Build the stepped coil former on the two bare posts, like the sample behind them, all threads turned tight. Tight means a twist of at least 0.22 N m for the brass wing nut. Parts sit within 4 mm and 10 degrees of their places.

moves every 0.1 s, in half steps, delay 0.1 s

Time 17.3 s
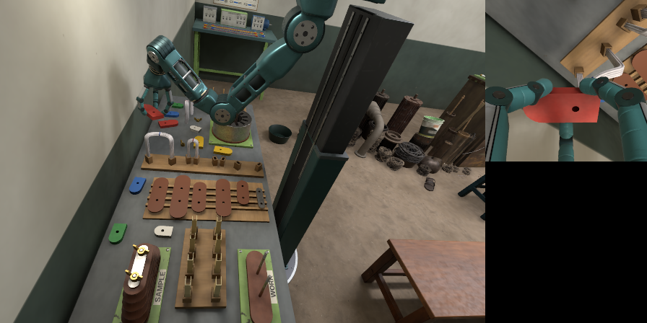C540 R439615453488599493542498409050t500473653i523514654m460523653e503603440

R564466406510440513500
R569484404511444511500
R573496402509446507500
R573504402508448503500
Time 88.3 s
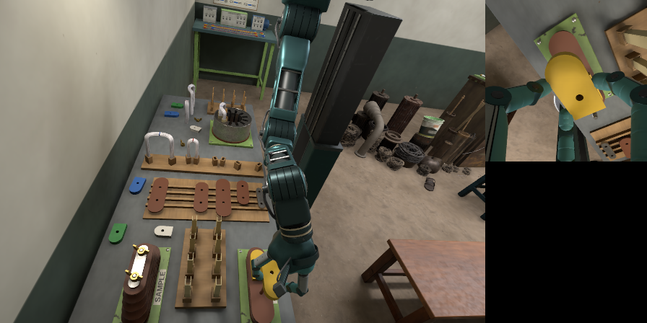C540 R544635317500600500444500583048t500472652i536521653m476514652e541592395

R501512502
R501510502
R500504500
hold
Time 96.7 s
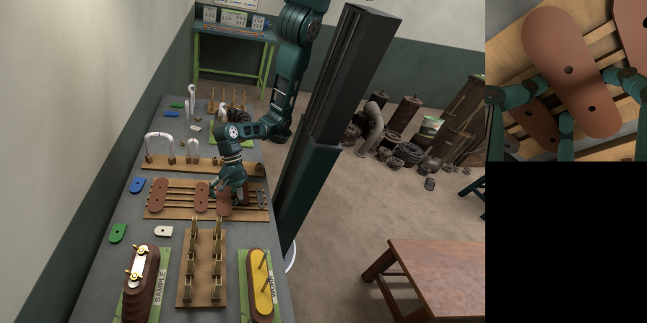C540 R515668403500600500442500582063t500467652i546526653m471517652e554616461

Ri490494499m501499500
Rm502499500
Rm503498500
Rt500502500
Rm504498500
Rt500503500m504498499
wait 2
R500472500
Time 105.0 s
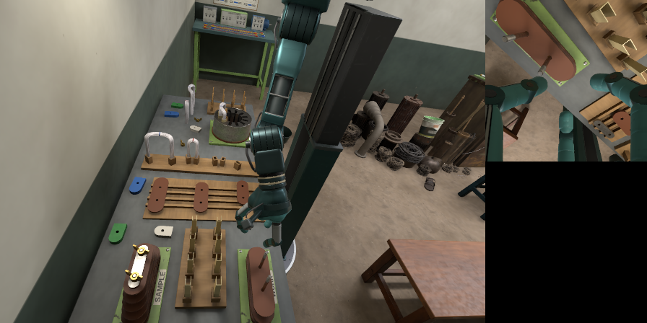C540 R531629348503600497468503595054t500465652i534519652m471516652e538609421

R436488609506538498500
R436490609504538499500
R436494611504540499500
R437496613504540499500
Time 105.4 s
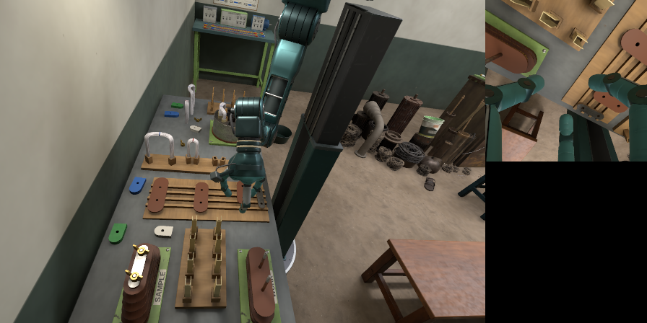C540 R517625371504600498496503600059t500462653i533519652m468519652e537613435

R437498613506540498500
R436500611506540500500
R436502611504540500500
R439502612504540500500
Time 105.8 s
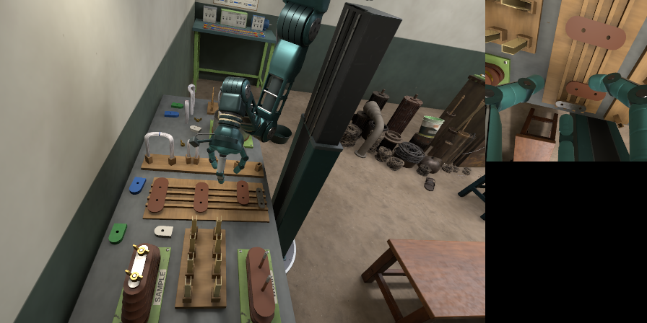C540 R504625395504600499526500597059t500462653i533519652m468519652e538615446

R439502612504540500500
R439502612504540500500
R442502615504540500500
R442500615504540500500
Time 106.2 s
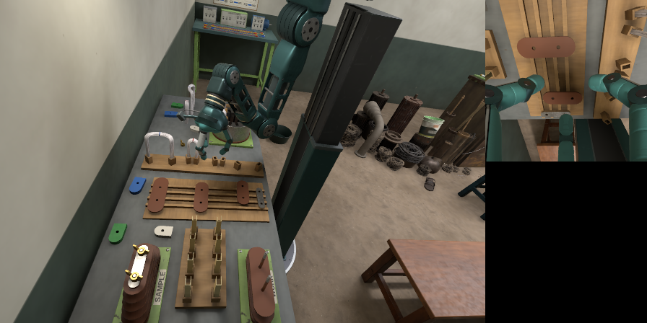C540 R491625418505600499553499585059t500462653i533519652m468519652e539616452

R444498615503540503500
R445498616503540503500
R448496618503540503500
R448494618503542503500
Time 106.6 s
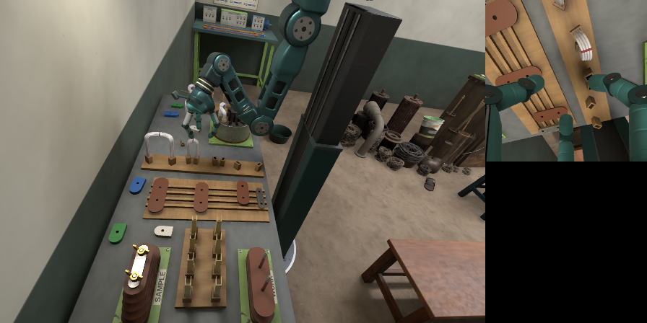C540 R479624443503600499575498566059t500462653i533519652m468519652e534615456

R450494619503542503500
R450492619503540503500
R450490619503540501500
R451490621503540501500
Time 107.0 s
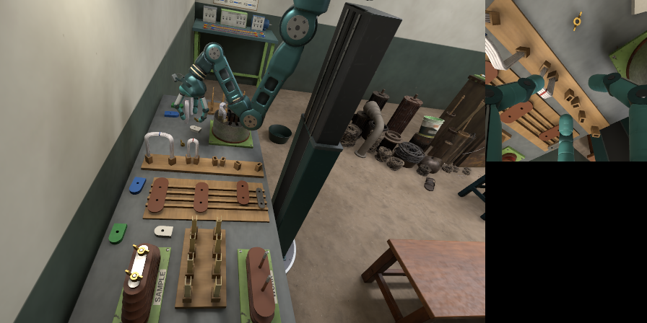C540 R469622468501600499591499540059t500462653i533519652m468519652e525613463

R451490621503540501500
R451488621503538501500
R453488620503538501500
R453488620503540501500
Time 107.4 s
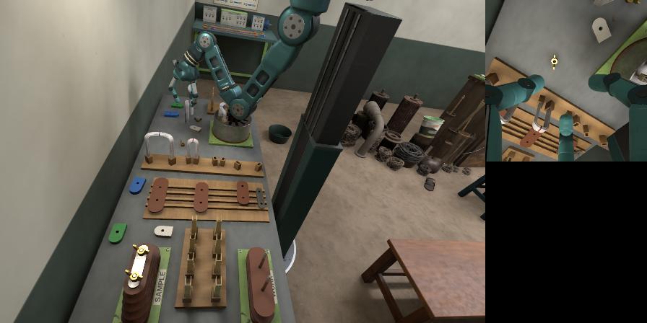C540 R458620493501600499599499513059t500462653i533519652m468519652e515607474

R452488618503540501500
R451486621503540501500
R453486620503540501500
R456486616503538501500
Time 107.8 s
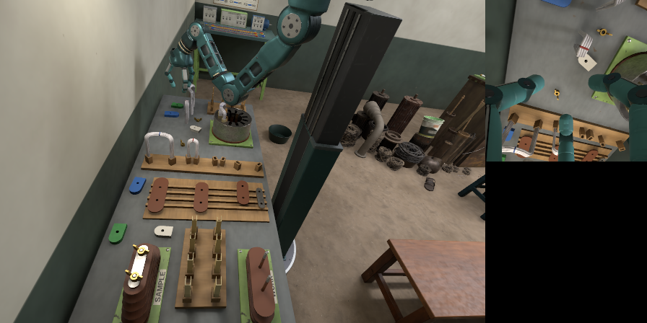C540 R448617518501600499599499483059t500462653i533519652m468519652e506598487

R466490593503530501500
R476494565503522503500
R485498534
R496498510501504502500
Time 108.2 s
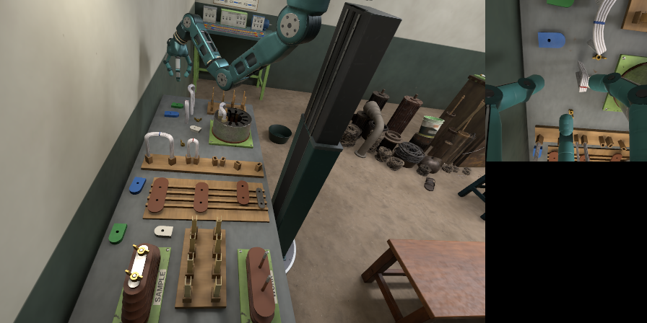C540 R442615535500600500593500464059t500462653i533519652m468519652e501591493

hold
R500500500
hold
R500512500e499510498
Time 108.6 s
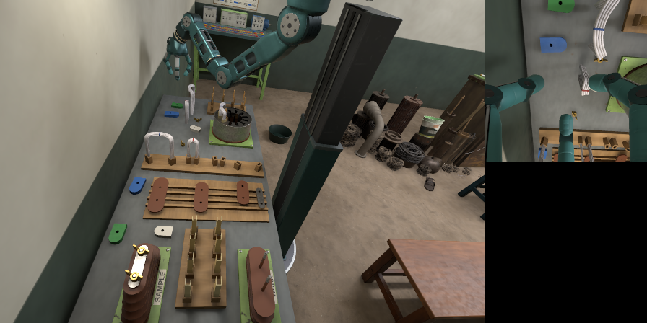C540 R441615536500600500593500463059t500462653i533519652m468519652e501591494

R500528500e499528498
R500542500e500540500
R500546500e499544498
R500544500e499542498
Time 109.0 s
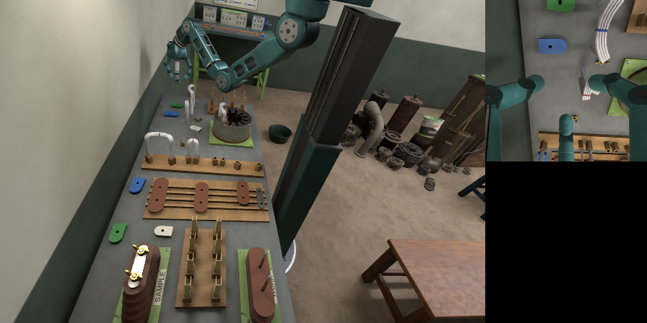C540 R441621536500600500593500463059t500462653i533519652m468519652e502599493

R500534500e498538501
R500518500e496524501
hold
hold
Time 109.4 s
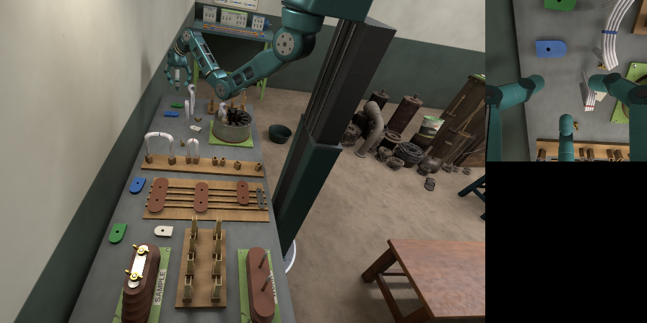C540 R441627536500600500593500463059t500462653i533519652m468519652e501604494

hold
hold
R488512507500486500500
R474526517502470499500
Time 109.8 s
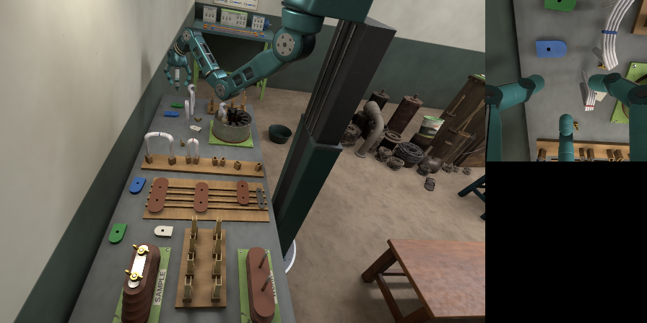C540 R441627536500600500593500464059t500462653i533519652m468519652e501604494

R466548524502456499500
R463568525500450500500
R468588523501468502500
R477598518501496502500
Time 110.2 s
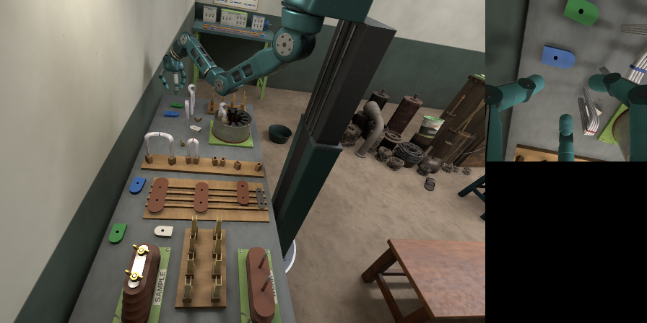C540 R434639541501600500600499495059t500462653i533519652m468519652e499599498

R484588513501526502500
R485566512501546502500
R487542511501546502500
R490524508501534502500
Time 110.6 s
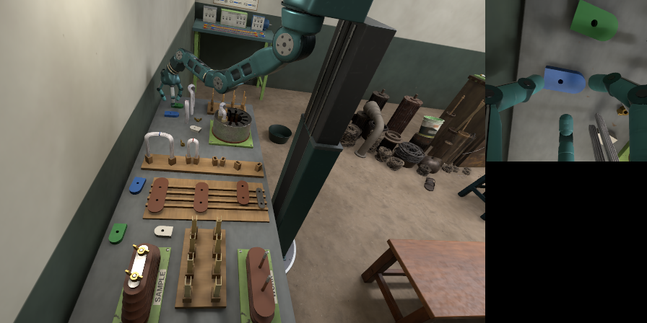C540 R430656544500600500597500474059t500462653i533519652m468519652e498599497

R495510504502518499500
hold
hold
R500500500
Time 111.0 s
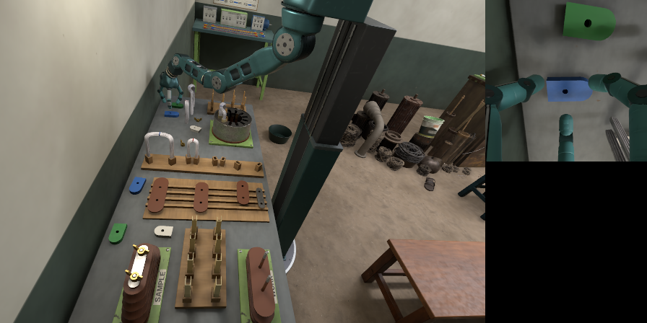C540 R429658545501600501593500463059t500462653i533519652m468519652e497598496

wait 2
Rt500509500i494497500m492505500
Ri495497501
Rt500509500i495497501m492505500
Rt500507500i494497501m493504500
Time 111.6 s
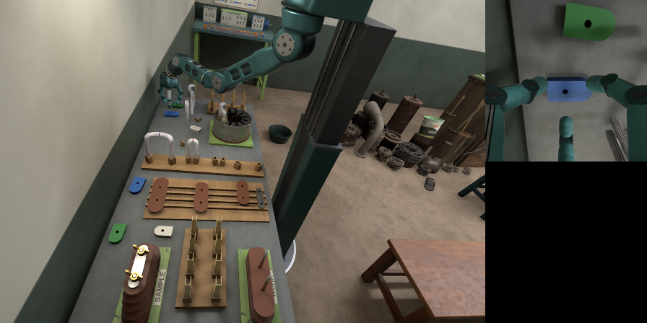C540 R429658545501600501593500463055t500470653i529517653m461522653e497598497

Ri493496500
Ri493496499
hold
hold
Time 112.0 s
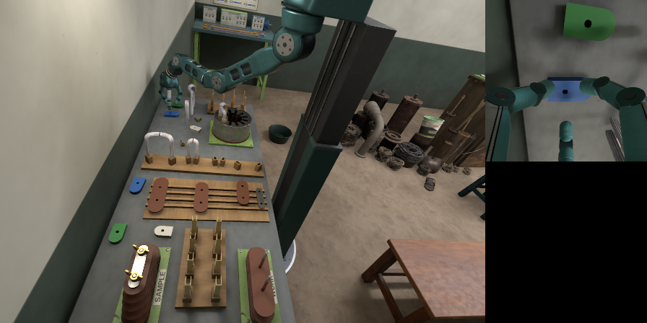C540 R429658545501600501593500463050t500476653i522513653m456526653e497598497

hold
R500528500499500503500
R502556499
R502554499
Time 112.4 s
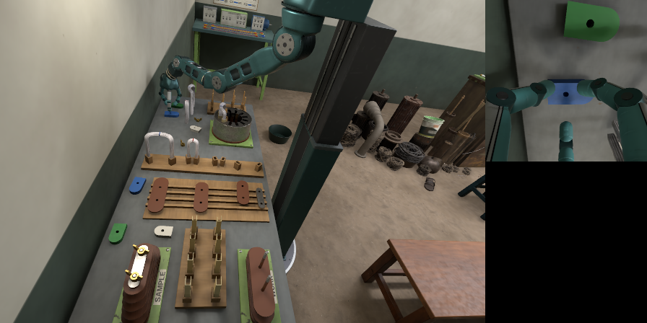C540 R430664545500600500593500463049t500476653i521512653m456526653e497598497

R500534500
R500524500500498500500
R502518499
R500510500
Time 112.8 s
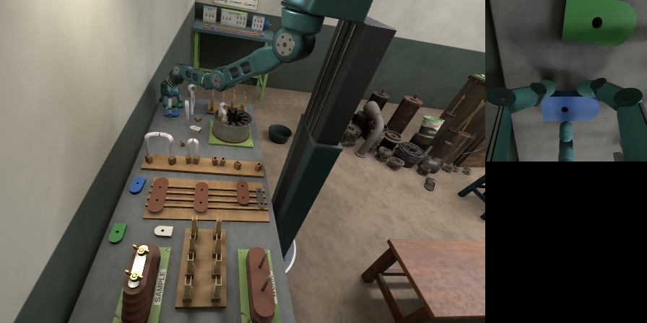C540 R430670545500600500593500464049t500476653i520512653m456526653e496596498

hold
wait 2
Rm507496500
hold
Rm507496500
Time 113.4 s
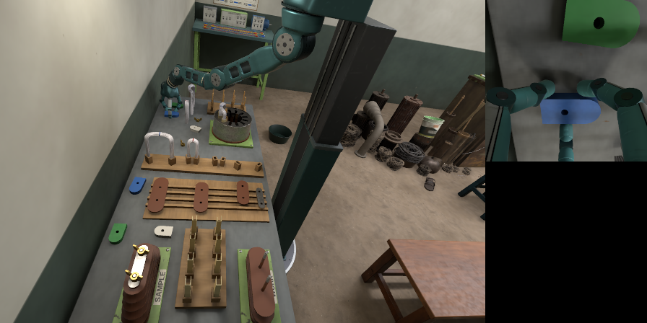C540 R430670545500600500593500464047t500476653i520512653m458524653e496596498

Rm506496500
Rm506496500
Rm506496500
Rt500501500m507496500
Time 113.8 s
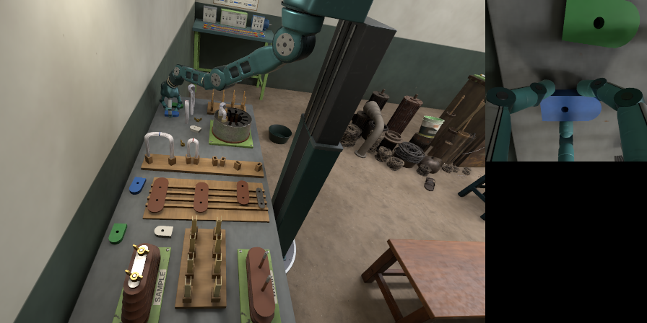C540 R430670545500600500593500464043t500476653i521512653m464521653e496596498

Rt500502499
hold
Rm506497499
Rt500503499i499499500
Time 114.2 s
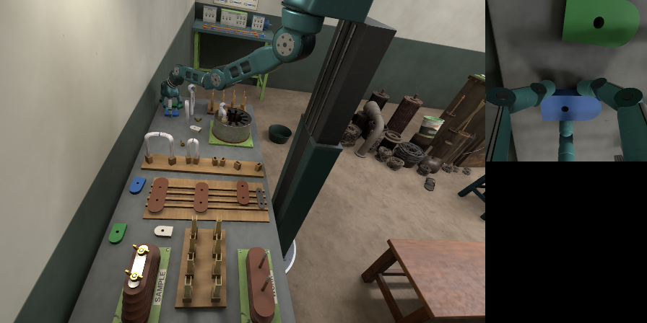C540 R430670545500600500593500464042t500477652i521512653m464521654e496596498

hold
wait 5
R500480485507498497500
R502458467516496492500
R504446440528496485500
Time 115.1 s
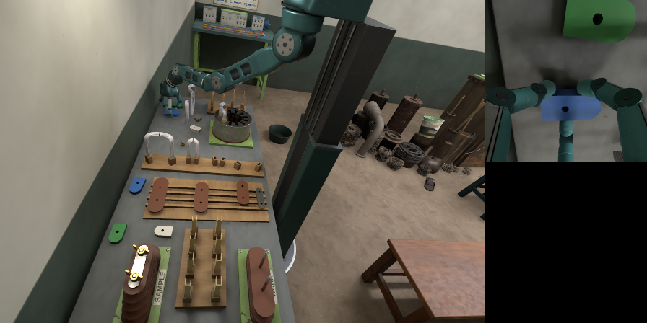C540 R430666542502600505594499466042t500477652i521512653m464521654e498601493

R507442420539494480500
R512442405545492478500
R516436399549492476500
R521434395552494473500
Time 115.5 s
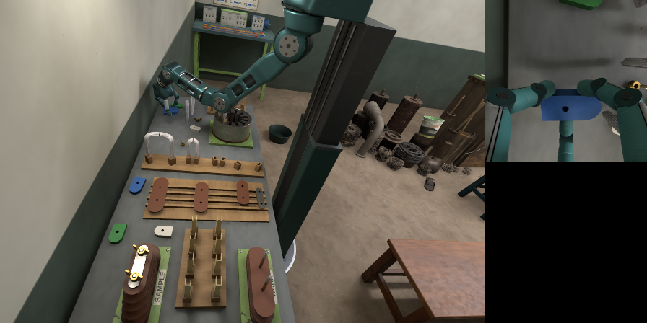C540 R433653524515592536595496470042t500477652i521512653m464521654e501613474

R526432393554496472500
R531434393554496472500
R533434394555496472500
R536436395555496472500
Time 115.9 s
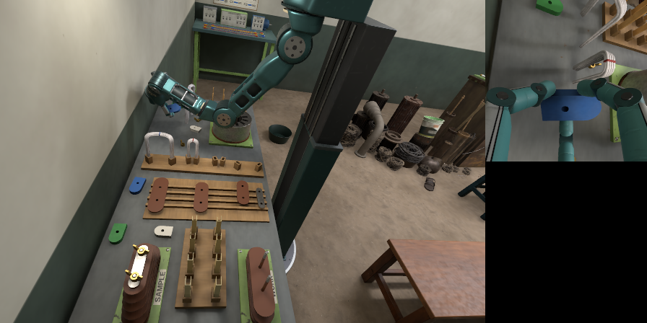C540 R440638502529566569595490470042t500477652i521512653m464521654e504617456

R539436397555498472500
R544438399557498471500
R546440400559500470500
R549442401559502470500
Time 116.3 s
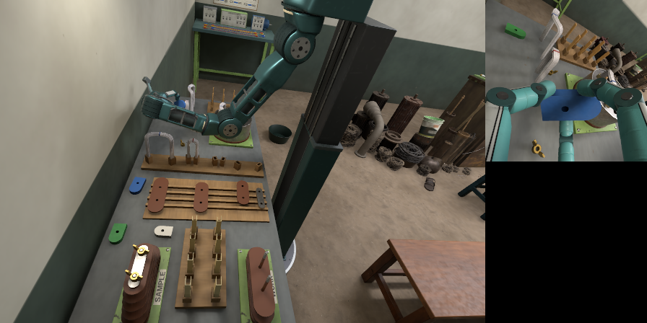C540 R450624482537526589593485466042t500477652i521512653m464521654e507618443

R551442400559502470500
R554444401558502468500
R555448401561504469500
R556452403561504469500
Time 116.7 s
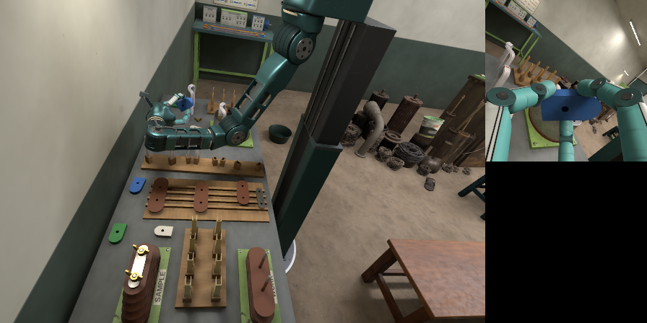C540 R462611461538479590589483458042t500477652i521512653m464521654e512618435

R558454402563506469500
R561456403564508471500
R561460403565508470500
R561464405565508470500
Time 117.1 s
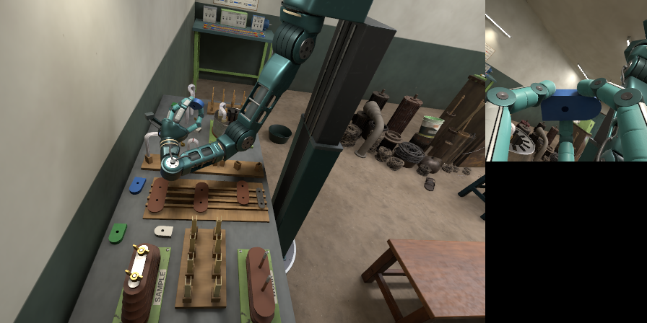C540 R475600440532434568584487447042t500477652i521512653m464521654e520621432

R561470405566510472500
R561474405566512472500
R561478405565512474500
R561482405565514474500
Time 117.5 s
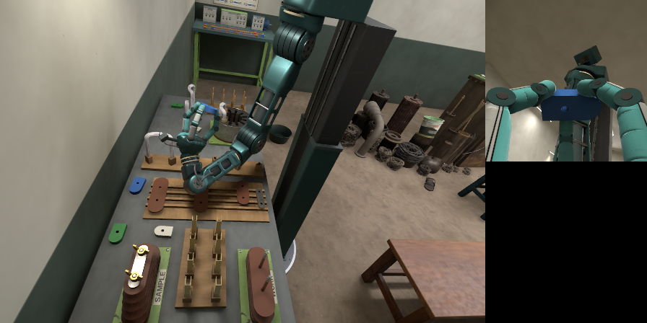C540 R488593418520406528578498438042t500477652i521512653m464521654e532626438

R561488405568514475500
R559492406568516477500
R558496408567516480500
R556500409569516479500
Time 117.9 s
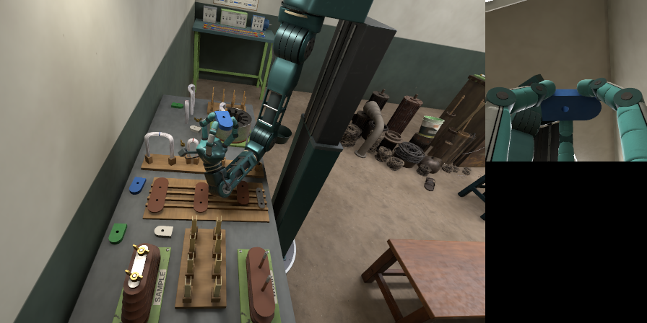C540 R501591397505402480573517433042t500477652i521512653m464521654e545629450

R553504412569516479500
R552508415568516482500
R550512416569514484500
R549516418570512485500
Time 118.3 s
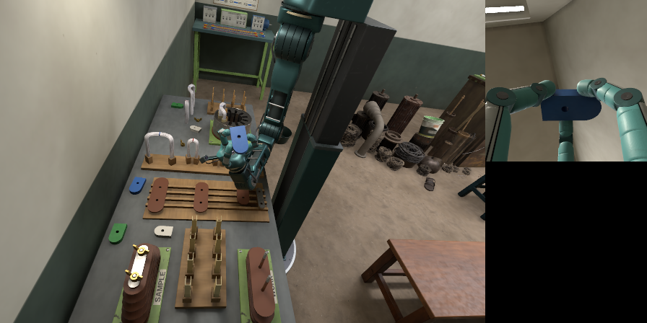C540 R512592378488423437569539439042t500477652i521512653m464521654e551628465

R546520421570512487500
R543522425571510489500
R543526429572508491500
R541530434571506494500
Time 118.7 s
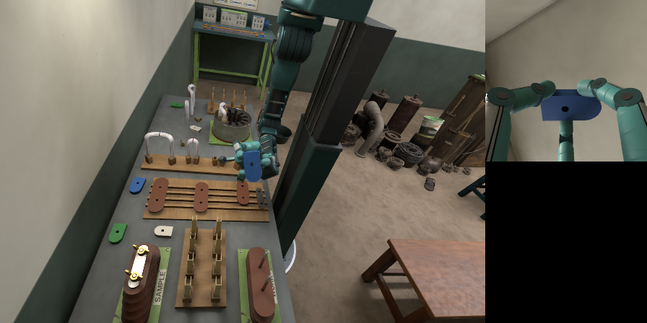C540 R522597362477464410569559459042t500477652i521512653m464521654e548627473

R537532442569502494500
R533532448565500496500
R528532452564498498500
R524536456565494500500
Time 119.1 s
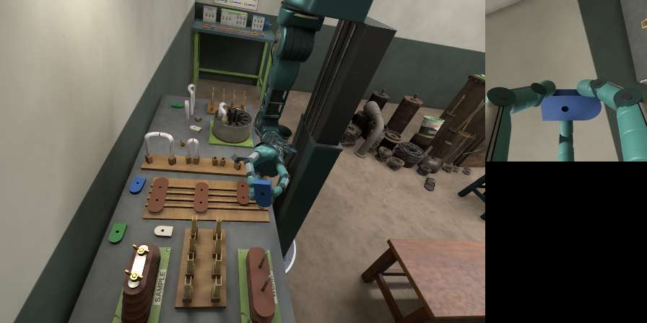C540 R529605351475511404571570489042t500477652i521512653m464521654e546628467

R522538459567490501500
R519540462567488501500
R516542464567484501500
R513544467569482501500
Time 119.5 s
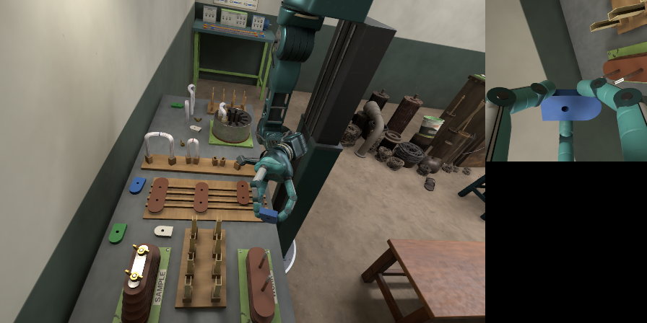C540 R533615342483554418570566529042t500477652i521512653m464521654e549629451

R510542470568478499500
R509538473562476499500
R504524483539484500500
R500508496515494500500
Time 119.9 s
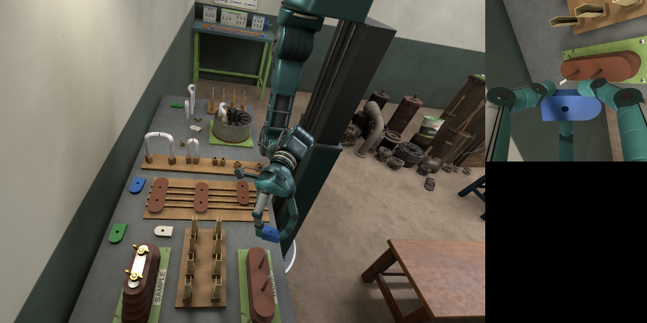C540 R535623337492583445563547562042t500477652i521512653m464521654e549625431

hold
hold
R501500502
hold
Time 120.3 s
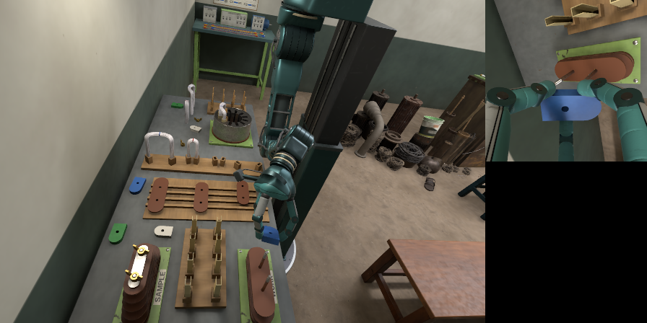C540 R535623338492584446563546563042t500477652i521512653m464521654e549625431

hold
R502502499
hold
hold
